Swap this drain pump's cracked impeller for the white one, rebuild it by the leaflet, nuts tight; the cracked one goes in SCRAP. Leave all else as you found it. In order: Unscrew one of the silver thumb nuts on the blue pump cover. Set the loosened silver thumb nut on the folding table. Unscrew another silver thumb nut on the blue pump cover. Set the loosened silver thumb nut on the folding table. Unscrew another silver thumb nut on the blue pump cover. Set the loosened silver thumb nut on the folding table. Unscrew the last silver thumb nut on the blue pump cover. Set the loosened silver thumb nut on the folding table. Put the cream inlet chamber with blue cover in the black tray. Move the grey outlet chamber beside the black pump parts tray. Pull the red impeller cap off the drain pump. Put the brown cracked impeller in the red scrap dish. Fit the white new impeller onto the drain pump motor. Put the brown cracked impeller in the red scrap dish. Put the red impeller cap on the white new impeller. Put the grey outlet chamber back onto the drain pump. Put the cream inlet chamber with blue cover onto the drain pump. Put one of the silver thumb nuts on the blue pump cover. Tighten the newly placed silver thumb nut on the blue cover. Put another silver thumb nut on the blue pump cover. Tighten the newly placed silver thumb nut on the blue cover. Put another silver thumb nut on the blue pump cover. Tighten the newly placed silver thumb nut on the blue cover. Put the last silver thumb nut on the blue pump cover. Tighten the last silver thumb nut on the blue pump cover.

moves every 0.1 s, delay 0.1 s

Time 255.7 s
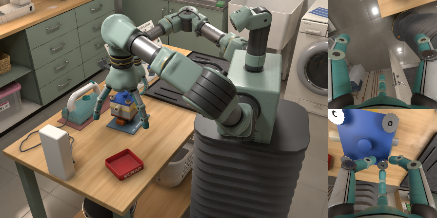C535 R471721610500600500581500559033t500475647i521512646m479512646e532645641 L476642457500600500528500596142t500582647i571459647m429459647e528598411

R501499500500582500500
R501499500500582500500
R502498500500582500500
R502499500500582500500
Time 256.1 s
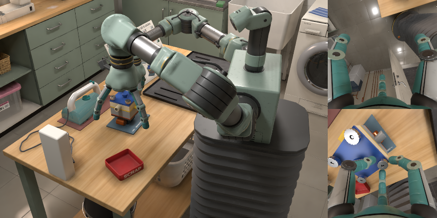C535 R471721610500600500597500476033t500475647i521512646m479512646e532648642 L476642457500600500528500596142t500582647i571459647m429459647e528598411

R502499500500582500500e498508500
R501499500500582500500
R501499500500583500500
R501499500500583500500
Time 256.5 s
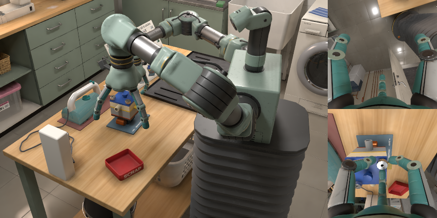C535 R471721610500600500545500411033t500475647i521512646m479512646e533650643 L476642457500600500528500596142t500582647i571459647m429459647e528598411

R501499501500583500500
R502499501500580500500t500504500i497498500m503498500
R501499501500569500500t500505500m504498500
R502499500501555500500t500505500i496498500
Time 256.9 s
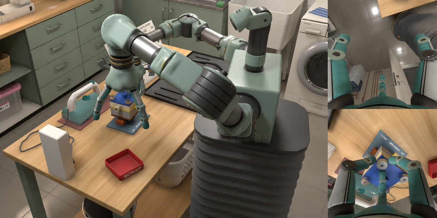C535 R471721610500600500460500408032t500476647i521512646m479512646e533654643 L476642457500600500528500596142t500582647i571459647m429459647e528598411

R501499500500536500500t500505500i496498500m504498500
R501498500500520500500t500505500i496498500m504498500
R501499500500509500500t500501500i500499500m504498500
Rt500502499i498499499m501499499
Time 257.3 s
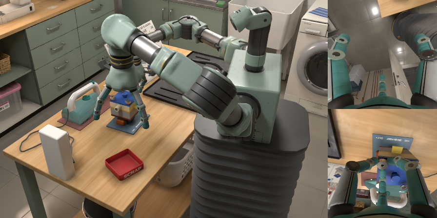C535 R471721611500600500422500438023t500481647i517510647m484510647e533656644 L476642457500600500528500596142t500582647i571459647m429459647e528598411

Rt500507497i492495496m506496497
Rt500512494i485492492m512492493
Rt500513494i485492492m513492493
Rm512492493
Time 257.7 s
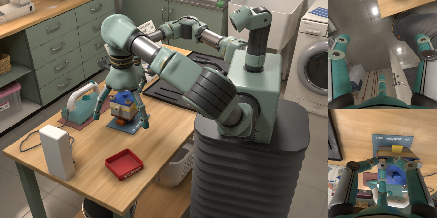C535 R471722611501600500420500440020t500482647i517509646m485509646e533656644 L476642457500600500528500596142t500582647i571459647m429459647e528598411

R501498499500498501500
R501498499500488501500i485491493m513491493
R501498499500474501500t500513494i485491492
R501498499500454500500
